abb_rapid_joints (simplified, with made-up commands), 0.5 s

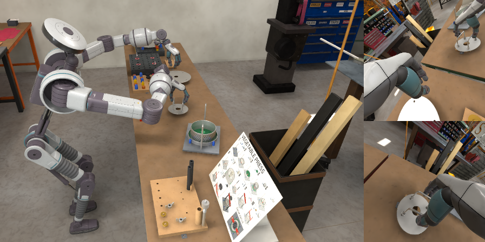R joints 103 20 -77 94 39 -99 88, 808 39 79, 0 0 -100, 92 -38 0, 69, tips 21 12 153, 30 102 155, 6 101 155. L joints 117 54 -80 68 106 -67 -34, 883 415 193, 0 1 -100, -71 71 0, 16, tips 21 -40 153, 30 -76 155, 6 -76 155. Torso joints 433. Base. Camera 208 -1744 1107, 28 79 -54, 95 -32 3
T_ROB_R: MoveAbsJ [103.0,19.8,-77.3,94.0,39.3,-99.4,88.1], v10, fine, tool0;
T_ROB_R: g_MoveTo 68.8;
T_ROB_R: Set_thumb [21.2,12.4,153.4];
T_ROB_R: Set_index [29.9,101.7,154.7];
T_ROB_R: Set_middle [5.9,101.4,154.8];
T_ROB_L: MoveAbsJ [116.8,54.2,-80.3,68.1,105.9,-66.7,-34.4], v10, fine, tool0;
T_ROB_L: g_MoveTo 15.9;
T_ROB_L: Set_thumb [21.2,-39.7,153.3];
T_ROB_L: Set_index [29.8,-76.1,154.9];
T_ROB_L: Set_middle [5.8,-75.9,154.6];
Set_torso [432.7];
Set_base [0.0,0.0,0.0];

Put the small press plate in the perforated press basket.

T_ROB_R: MoveAbsJ [103.1,19.8,-77.2,94.1,39.3,-99.5,88.1], v10, fine, tool0;
T_ROB_R: g_MoveTo 50.2;
T_ROB_R: Set_thumb [21.5,25.3,152.3];
T_ROB_R: Set_index [29.9,93.3,154.3];
T_ROB_R: Set_middle [5.9,96.8,154.1];
T_ROB_L: Set_thumb [21.2,-39.8,153.3];
T_ROB_L: Set_index [29.7,-76.0,154.9];
T_ROB_L: Set_middle [5.8,-76.5,153.7];
Set_base [0.1,0.0,0.0];
